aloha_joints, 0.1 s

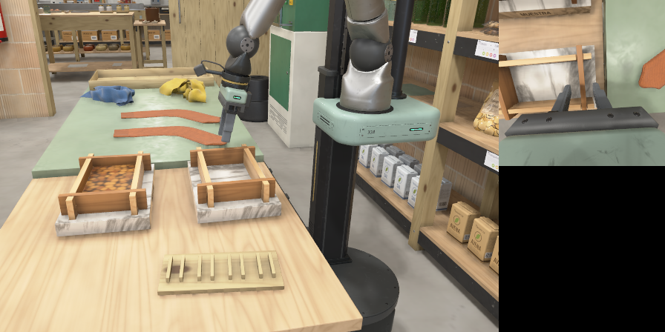R joints 53 26 -20 123 14 21 6, 177 -440 111, 0 -21 -98, -100 0 0, 41. Torso joints 495. Camera 1165 -585 443, -90 19 -39, 20 98 1
[0.931, 0.456, -0.357, 2.148, 0.245, 0.375, 0.109, 0.38, 0.495]

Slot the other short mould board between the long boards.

[0.871, 0.372, -0.424, 2.127, 0.189, 0.482, 0.155, 0.73, 0.495]
